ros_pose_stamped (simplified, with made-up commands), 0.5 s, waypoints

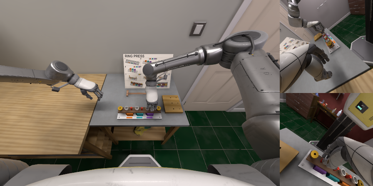R 450 -80 90, 0 0 -100, -100 0 0, 0, tips 18 45 132, 25 61 135, 7 59 134, -11 44 66. L 497 294 122, 0 0 -100, -1 100 0, 35, tips 14 -25 134, 26 -77 135, 7 -76 135, -11 -43 71. Base. Head 0 50. Camera 132 2 607, 64 0 -77, 0 -100 0
right_pose: {position: {x: 0.4501, y: -0.0800, z: 0.0904}, orientation: {x: 0.706, y: -0.708, z: 0.000, w: 0.003}}
right_gripper: {position: 0.0000}
right_thumb: {thumb_x: 0.0178, thumb_y: 0.0452, thumb_z: 0.1324}
right_index: {index_x: 0.0254, index_y: 0.0610, index_z: 0.1353}
right_middle: {middle_x: 0.0067, middle_y: 0.0589, middle_z: 0.1336}
right_ring: {ring_x: -0.0108, ring_y: 0.0443, ring_z: 0.0664}
left_pose: {position: {x: 0.4969, y: 0.2937, z: 0.1221}, orientation: {x: -0.003, y: 1.000, z: -0.001, w: 0.001}}
left_gripper: {position: 0.0351}
left_thumb: {thumb_x: 0.0144, thumb_y: -0.0252, thumb_z: 0.1340}
left_index: {index_x: 0.0256, index_y: -0.0767, index_z: 0.1351}
left_middle: {middle_x: 0.0070, middle_y: -0.0763, middle_z: 0.1352}
left_ring: {ring_x: -0.0108, ring_y: -0.0431, ring_z: 0.0709}
base: {forward: 0.0000, left: 0.0000, turn_left: 0.000}
head: {pan: -0.001, tilt: 0.869}

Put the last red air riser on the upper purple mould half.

right_pose: {position: {x: 0.4518, y: -0.0867, z: 0.1114}, orientation: {x: 0.681, y: -0.732, z: 0.003, w: 0.000}}
right_gripper: {position: 0.0250}
right_thumb: {thumb_x: 0.0141, thumb_y: 0.0245, thumb_z: 0.1342}
right_index: {index_x: 0.0270, index_y: 0.0783, index_z: 0.1358}
right_middle: {middle_x: 0.0068, middle_y: 0.0788, middle_z: 0.1356}
right_ring: {ring_x: -0.0108, ring_y: 0.0433, ring_z: 0.0694}
left_pose: {position: {x: 0.4972, y: 0.2938, z: 0.1221}, orientation: {x: -0.003, y: 1.000, z: 0.000, w: 0.001}}
left_gripper: {position: 0.0350}
left_thumb: {thumb_x: 0.0143, thumb_y: -0.0253, thumb_z: 0.1340}
left_index: {index_x: 0.0257, index_y: -0.0770, index_z: 0.1356}
left_ring: {ring_x: -0.0108, ring_y: -0.0432, ring_z: 0.0705}
base: {forward: 0.0001, left: 0.0002, turn_left: 0.001}
